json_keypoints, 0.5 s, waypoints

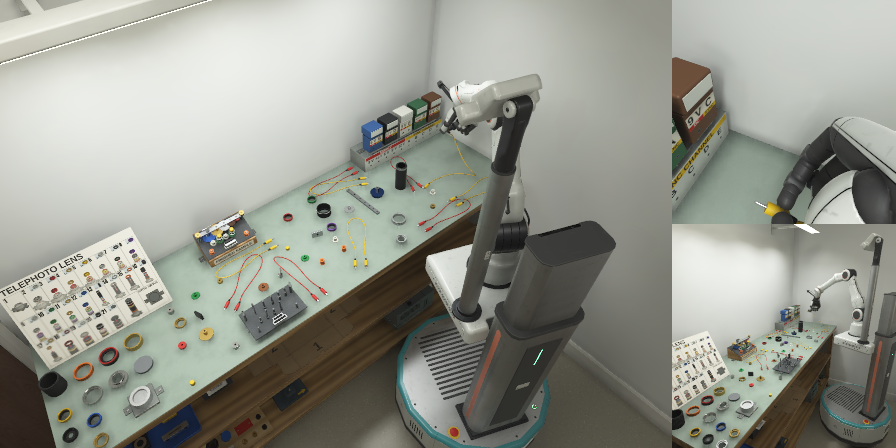R 739 -146 984, 26 33 -91, 36 -91 -23, 0, tips 25 53 155, 27 78 158, 9 64 89, -15 61 79, -31 60 72. Base. Camera -702 665 2110, 68 -14 -72, -26 -96 -7
{"arm": {"points": [707.8, -186.1, 1092.4, 735.4, -137.1, 986.0, 742.5, -155.3, 981.4], "thumb": [24.6, 53.0, 155.1], "index": [26.9, 77.8, 157.5], "middle": [9.2, 63.9, 88.6], "ring": [-14.5, 61.3, 79.0], "little": [-31.3, 59.6, 71.9]}, "base": [0.0, 0.0, 0.000]}

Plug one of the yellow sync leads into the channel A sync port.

{"arm": {"points": [773.0, -116.7, 986.5, 793.7, -69.7, 877.5, 801.0, -88.4, 872.8], "thumb": [26.2, 65.0, 149.1], "index": [28.3, 67.2, 151.4], "middle": [9.2, 64.0, 89.0], "ring": [-15.1, 61.1, 79.1], "little": [-30.6, 59.5, 71.5]}}
